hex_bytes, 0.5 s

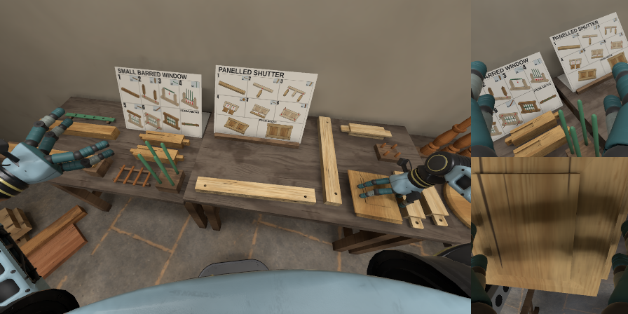R 526 620 252, -13 99 3, 97 14 -19, 112, tips 19 -74 127, 19 73 127, -19 73 127, -19 -73 127. L -353 316 280, 52 7 85, 82 25 -52, 112, tips 19 66 131, 19 -66 131, -19 -66 131, -19 66 131. Base. Camera 677, 0 83 56, 100 0 0

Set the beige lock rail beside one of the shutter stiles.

87F76851F81B85D72005D8008C282580077F83480077F83480088C837800800800800800800000800800800800800800800800800800800800800800800
